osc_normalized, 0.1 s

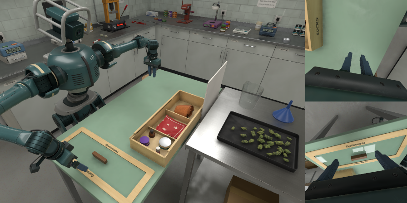R 446 -356 115, 0 39 -92, -100 0 0, 110. L 329 368 171, 0 -1 -100, -100 -1 0, 25. Base. Camera 971 -550 763, -46 66 -59, 82 57 0

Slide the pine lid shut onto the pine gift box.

[0.000, 0.000, 0.000, 0.000, 0.000, 0.000, -0.99, 0.000, 0.000, 0.000, 0.000, 0.000, 0.000, 0.55, 0.000, 0.013, 0.000]
